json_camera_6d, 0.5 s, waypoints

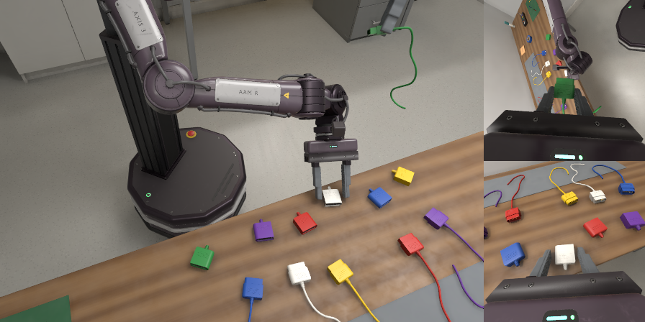R 205 73 830, 6 100 7, -100 6 -6, 52. L 280 -260 712, -35 90 27, 16 -23 96, 38. Camera 710, 1 -62 -78
{"right": {"position": [0.205, 0.073, 0.830], "rotation": [0.062, 0.062, -0.996, -0.996, 0.064, -0.058], "gripper": 0.052}, "left": {"position": [0.280, -0.260, 0.712], "rotation": [-0.923, -0.378, 0.064, 0.160, -0.229, 0.960], "gripper": 0.038}}

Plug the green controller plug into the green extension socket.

{"right": {"position": [0.204, 0.065, 0.824], "rotation": [0.075, 0.060, -0.995, -0.995, 0.073, -0.071], "gripper": 0.052}, "left": {"position": [0.279, -0.260, 0.712], "rotation": [-0.925, -0.375, 0.057, 0.151, -0.225, 0.963], "gripper": 0.000}}
